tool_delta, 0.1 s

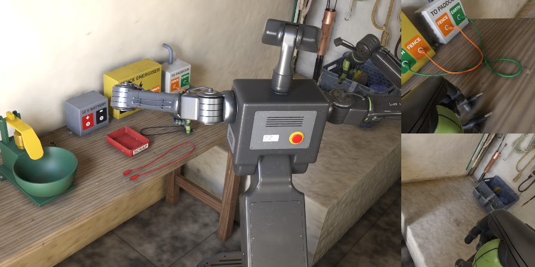R 621 860 1781, -17 99 3, 17 0 99, 15, tips 15 26 124, 15 69 125, 6 43 74, -10 40 66, -21 39 60. L 29 1166 1818, 21 98 6, 30 -1 -95, 15, tips 15 -26 125, 15 -67 126, 6 -44 74, -10 -40 66, -21 -39 60. Base. Camera 1181, 4 55 84, 100 -8 0

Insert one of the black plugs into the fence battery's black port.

R500500500500500500499t500500500i500500500m500500500r500500500l501500500 L499501502500500500499t500500500i499499500m500500500r500500500l500500500 B500500500
